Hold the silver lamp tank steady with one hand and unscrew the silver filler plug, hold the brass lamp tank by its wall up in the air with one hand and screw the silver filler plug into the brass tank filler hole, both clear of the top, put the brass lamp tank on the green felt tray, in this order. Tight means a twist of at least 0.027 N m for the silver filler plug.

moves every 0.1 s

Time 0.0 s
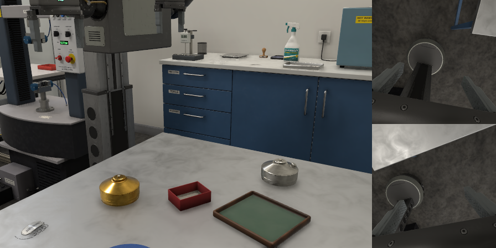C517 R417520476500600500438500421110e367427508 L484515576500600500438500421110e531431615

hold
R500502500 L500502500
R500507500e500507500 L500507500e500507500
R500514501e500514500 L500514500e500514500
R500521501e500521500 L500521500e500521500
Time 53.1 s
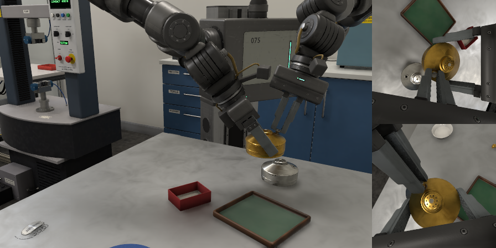C517 R541567425562579499499500400084e451482457 L546560428461591483411469533011e614489490

L500500500491521496500e498493503
L500500500483543493500
L500500501477556490500
L500499501476555490500e498494502
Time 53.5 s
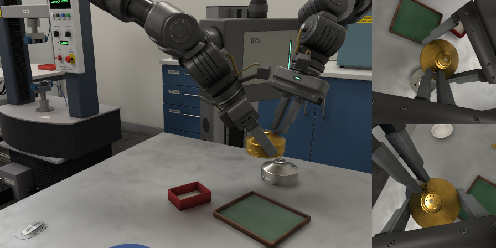C517 R541567425561579499499500400084e451482457 L546560428461591484434485574011e613486491

L500499501476555490500e499498501
L500500501476556490500e500501499
L500500500476556489500e500500500
L500500501476555490500e500500499
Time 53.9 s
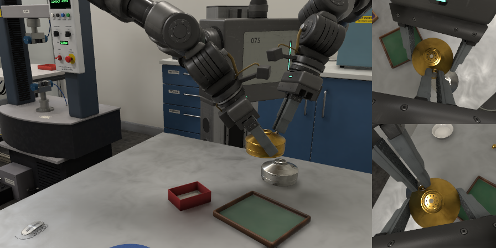C517 R541567425562579499499500400084e451482457 L546560428461591483503519598011e613485492

L500500501476556490500e500501499
L500500501476556490500e501500500
L500500501476556489500e500501500
L500500501476556489500e500501500
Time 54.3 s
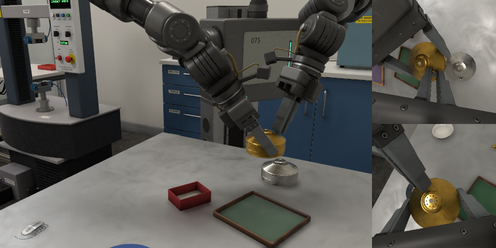C517 R542567425562579500499500400084e451482457 L546560428461591483570541559011e613485492

L500500501476556490500e500501499
L500500501476556490500e501499500
L500500501476556490500e501499500
L500500502477555489500e500500500
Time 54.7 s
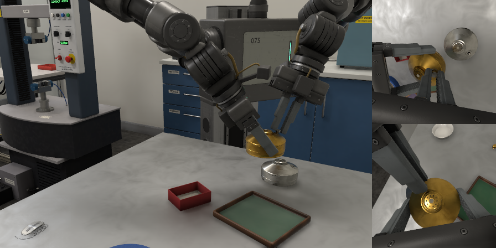C517 R541567425561579500499500400084e451482457 L546560428461591483592538491011e613485492

L500500501477556489500e500501500
L500501501477556490500e501501500
L501501501476556490500e503501499
L501500501476556490500e502500500
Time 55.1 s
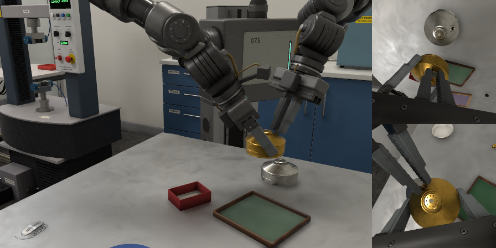C517 R541567425561579500499500400084e451482457 L546560428461591483554507416011e613485492

L501500501476556489500e501500500
L501500501476556489500e500501499
L501500501476556489500e501501499
L501501501476556489500e500501499
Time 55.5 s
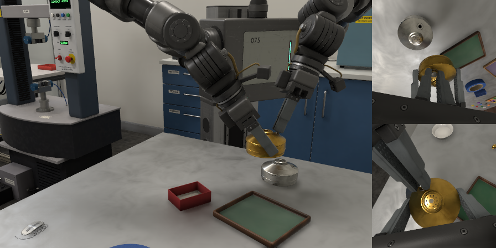C517 R542567425562579499499500400084e451482457 L546560428461590483480474406011e613485492

L501501501477556489500e499499501
L501500501478553490510e499500500
L501500501485535493507
L500500500493515497500
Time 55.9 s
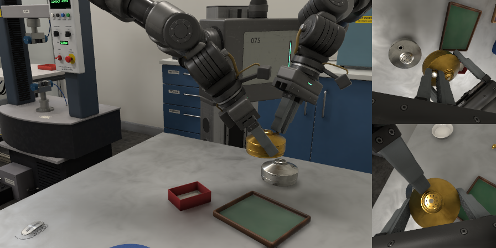C517 R542567425561579499499500400084e451482457 L546560429461591483425458448013e613485492

hold
L500499500502497501500
L501499500509479504500
L501499500517459508500
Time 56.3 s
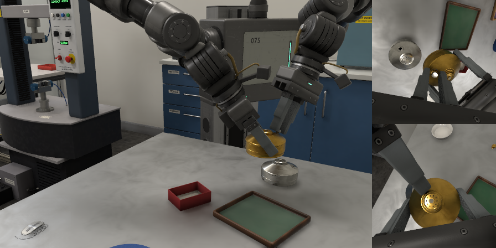C517 R541567425562579499499500400084e451482457 L546560428461591484429459442018e613485492

L501499501522447510500
L501499501524445510500
L501499500524445510500
L500499500524444511500
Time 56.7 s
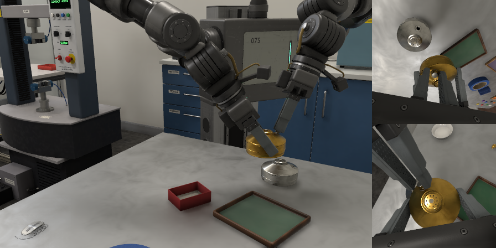C517 R541567425562579499499500400084e451482457 L547560428461591484493479402018e615491489

L500499501524444511500
L501499501524444510500
L501500500524444510500
L500500500524444510500
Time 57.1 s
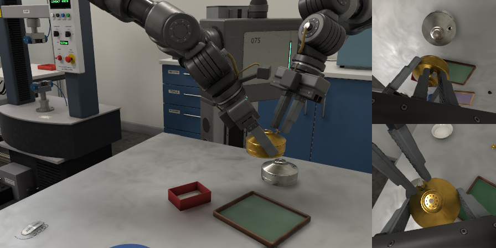C517 R542567425562579499499500400084e451482457 L547560429461591484564514424018e615497487

L499500500523445510500
L500500501523444510500e498505498
L500500501524444510500e499501500
L500499501524444511500e500498500
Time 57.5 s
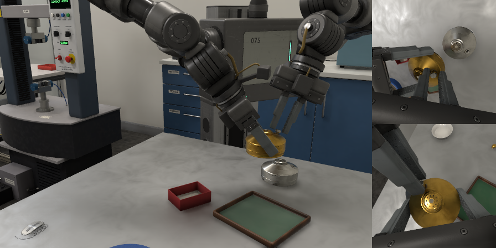C517 R541567425562579499499500400084e451482457 L547560429461591483592538495018e614500486

L500500500524444511500e500500500
L500500500524444510500e500499501
L501500500524444510500e498500500
L500499501524444510500e500499501
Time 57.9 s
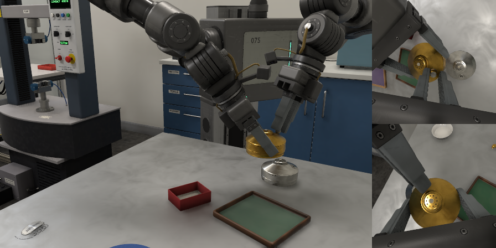C517 R541567425562579499499500400084e451482457 L547560428461591483560538570018e614500486

L500500501523445511500e500499499
L500500500524444511500e501499500
L500500500524444511500e500501500
L500500500524444511500e500500500
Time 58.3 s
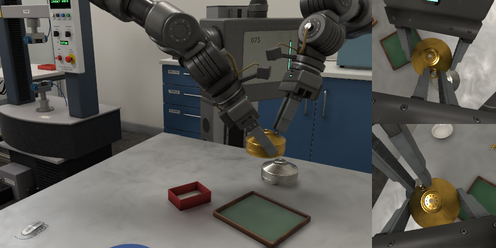C517 R542567425562579499499500400084e451482457 L547560428461591483489513599018e614500486

L500500501524444510500e500501500
L501499501524444510500e500500500
L500499501524444511500e501500500
L500500500522448510500e500500500
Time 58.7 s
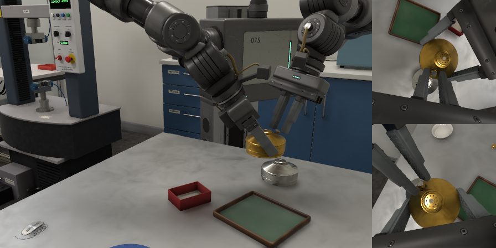C517 R541567425562579499499500400084e451482457 L547560429461591483425480563018e614500486

L500500500515465507500
L500500500507485503500
hold
hold
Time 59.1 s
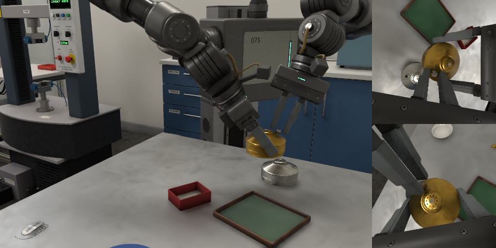C517 R541567425562579499499500400084e451482457 L547560428461591484411468533018e614500486

hold
hold
L499501500500500500482
hold
hold
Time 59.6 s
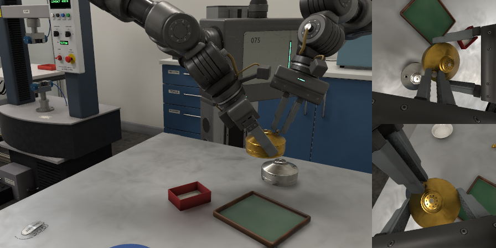C517 R541567425562579499499500400084e451482457 L546560428461591484411468534011e613500486

hold
L500499500498503499500
L500499500491521496500
L500500500482541492500
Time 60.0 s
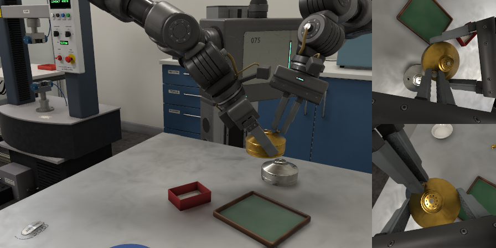C517 R541567425562579499499500400084e451482457 L546560428461591484418474550011e613499487

L500500501477553490500
L500500501476555490500e503483505
L500500501476556490500
L500499501476556490500
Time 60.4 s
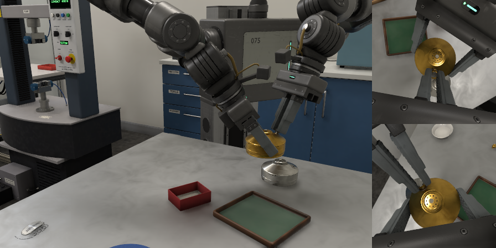C517 R541567425562579499499500400084e451482457 L546560428461591483475507597011e615494488

L500499500476556489500
L500500500476555489500
L499500501476556489500
L500500501476555490500
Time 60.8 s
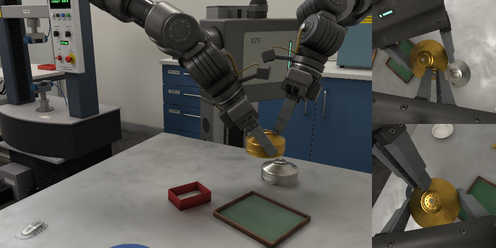C517 R541567425562579499499500400084e451482457 L546560428462591483548535580011e614488490

L500500501476556490500
L500500501476556490500e499494502
L500500501477555489500e499499500
L500500501476556489500e501502499
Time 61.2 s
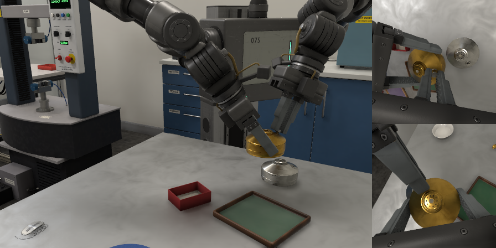C517 R542567425562579500499500400084e451482457 L546560428462591483591540512011e613485492

L500500501476556490500e501501499
L500500501476556490500e502500500
L500500501477556490500e501501499
L500500501477556489500e500501500
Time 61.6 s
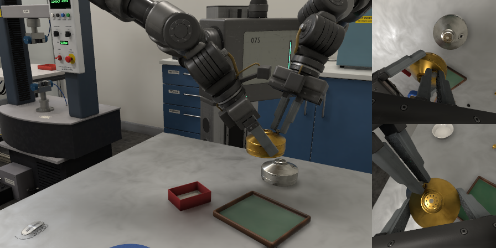C517 R542567425561579500499500400084e451482457 L546560428461591483574520435011e613485492

L500501501477556489500e499501500
L500501501476555490500e500499500
L500500501477556490500e501500500
L501500501477556490500e501500500
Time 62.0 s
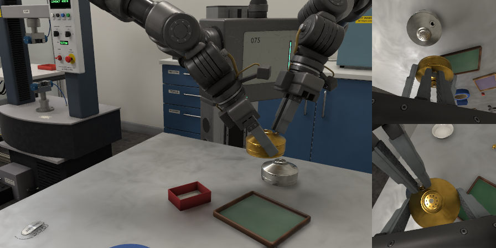C517 R542567425562579499499500400084e451482457 L546560428461591483509486401011e613485492

L501500500476556489500e500502499
L501501500476556490500e501501500
L500500500476556490500e501501500
L501500501478552490510e501501499
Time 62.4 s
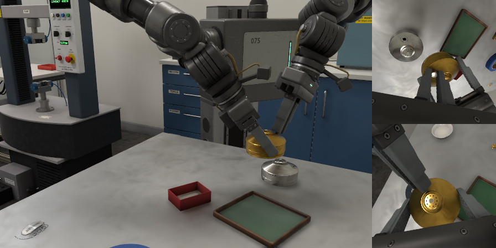C517 R542567425561579499499500400084e451482457 L546560428461590484438461432011e613485492

L501500501485534493507
L501500501493515497500
L500500500
L500499500502497501500
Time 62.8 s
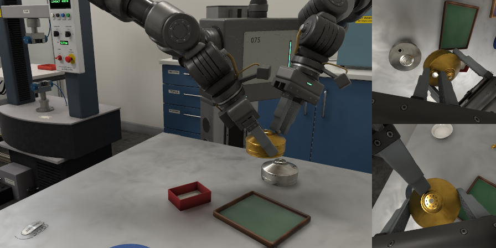C517 R541567425562579499499500400084e451482457 L546560428461591483424458451018e613485492

L500499500509479504500
L500499500517459508500
L501499500522447510500
L501499500524444510500
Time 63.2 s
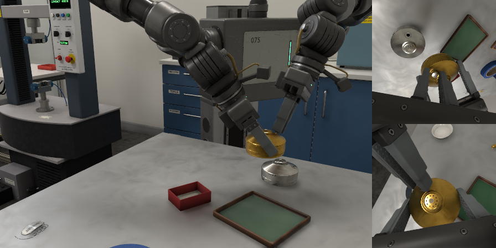C517 R541567425562579499499500400084e451482457 L546560428461590483466469411018e615488490

L501498500524444510500
L500499501524445510500
L500500501524445511500
L500500501524444511500
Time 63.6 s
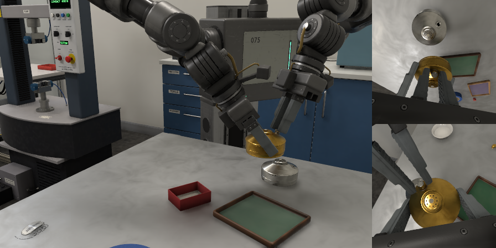C517 R541567425562579499499500400084e451482457 L546560428461591484540501408018e615494488

L501500500523444510500
L500499500524444510500
L500500501524444510500
L500500501524445510500e497505499
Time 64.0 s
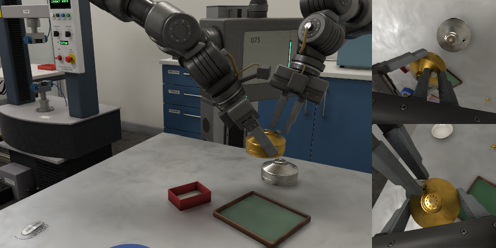C517 R541567425562579499499500400084e451482457 L547560429461591484588531465018e614500486

L500500501524444511500e500499500
L500499500523444510500e500497501
L500499501524444510500e500498501
L500500501524445511500e498500499
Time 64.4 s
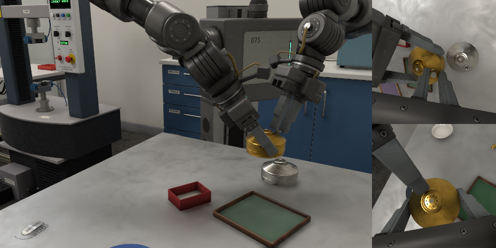C517 R541567425562579499499500400084e451482457 L547560429461591484579542545018e614499486

L500500500524444511500e501500500
L501500500524444510500e499501500
L501500500524444510500e501499501
L500500501524444510500e500498501
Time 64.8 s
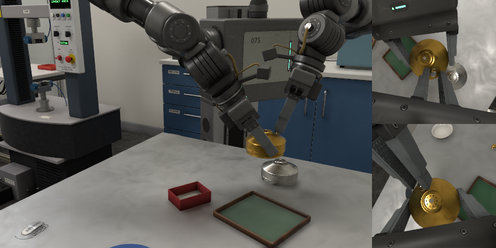C517 R541567425562579499499500400084e451482457 L547560428461591484518525595018e614500486

L500499501523444510500e501499500
L500499500523444510500e500501500
L500500500524444511500e501501500
L500500500524444511500e500501500
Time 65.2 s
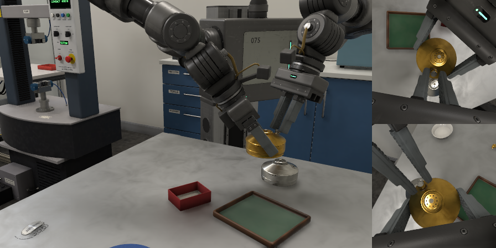C517 R541567425562579499499500400084e451482457 L547560428461591483445492583018e614499486

L500500500524444511500e500501500
L500500501522447510500e500499500
L500500501515465507500
hold
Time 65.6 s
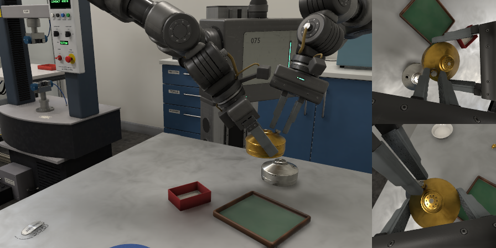C517 R541567425562579499499500400084e451482457 L546560429461591483412468534018e614499487

hold
hold
L500500500
L499501499500500500482
hold
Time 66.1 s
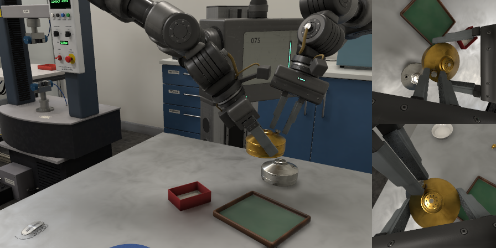C517 R541567425562579499499500400084e451482457 L546560428461591483411468534018e614500486

hold
hold
L500500500498504499500
L500500500491521496500
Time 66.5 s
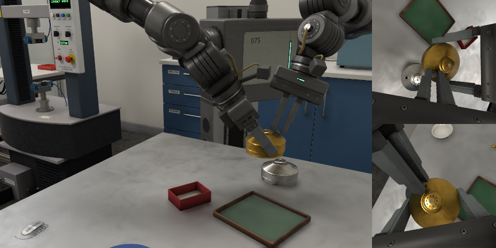C517 R541567425562579499499500400084e451482457 L546560428461591483413469538011e613500486

L500500500483540492500
L500500500477553490500e503483505
L500499500476555490500
L501499501476556490500
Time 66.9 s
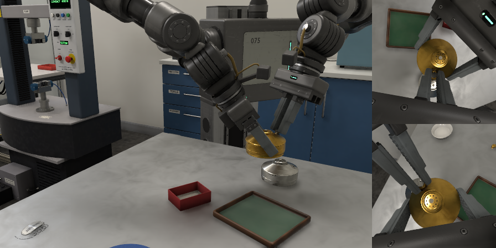C517 R541567425562579499499500400084e451482457 L546560428461591484457498590011e614494488

L500500501476555489500
L500500500476555489500
L500500500476556489500
L500500500476556490500
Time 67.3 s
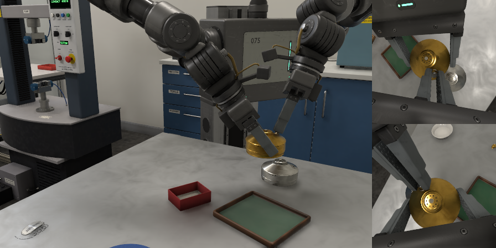C517 R541567425562579499499500400084e451482457 L546560428461591484531529590011e613489490

L500500501476556490500
L501500501476555490500e499492503
L500500500476555490500e500497501
L500500500476556490500e501501499
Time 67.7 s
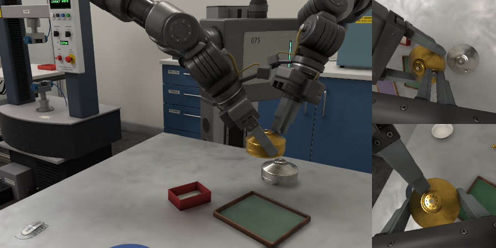C517 R541567425561579499499500400084e451482457 L546560428461591484585542532011e613486491

L500500500476556489500e501501500
L500500500476556490500e501501500
L500500500476556490500e501500500
L500500500476556490500e502499501
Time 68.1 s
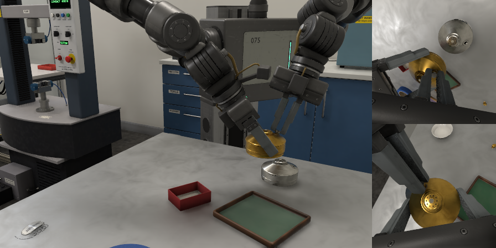C517 R541567425561579499499500400084e451482457 L546560428461591484584527452011e613486491

L501500500476556490500e501499500
L500500501476556490500e501500500
L500500501476556490500e501500500
L500500501476556489500e501501500
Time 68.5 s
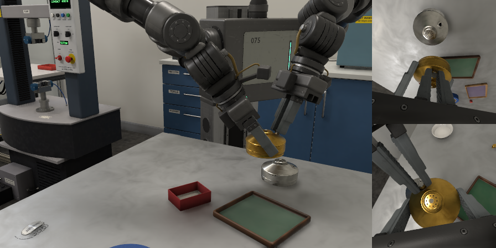C517 R541567425562579499499500400084e451482457 L546560428461591483528494404011e613485492

L500500500476556489500e500501500
L500500500476556490500e501500500
L500500500476556490500e501500500
L501500500476556489500e500500500
